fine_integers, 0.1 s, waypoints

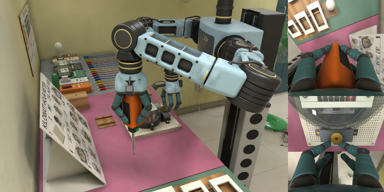R 251 1 64, 0 0 -100, 27 -96 0, 17, tips 18 -20 131, 19 13 129, -19 20 131, -19 -20 131. L 435 389 260, 0 0 -100, 100 -9 0, 19, tips 19 17 130, 19 -18 130, -19 -17 130, -19 17 130. Base. Camera 447 973 612, -7 -89 -45, -100 8 -1
25100,121,6351,-31101,-4318,-21,1677,1821,-1954,13057,1857,1343,12907,-1857,2005,13092,-1857,-1978,13107,43517,38946,25981,-23131,-21236,-35,1923,1901,1743,13027,1857,-1800,13017,-1857,-1682,13038,-1857,1673,13042,0,0,0

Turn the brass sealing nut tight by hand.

25078,-9,6363,-31142,-4295,34,1653,1837,-1886,13068,1857,1357,12876,-1857,2040,13101,-1857,-2014,13116,43482,38922,26102,-23133,-21236,-54,459,1746,-990,11594,2157,2493,9720,-1457,2518,9939,-1557,-2626,9744,15,-5,-6
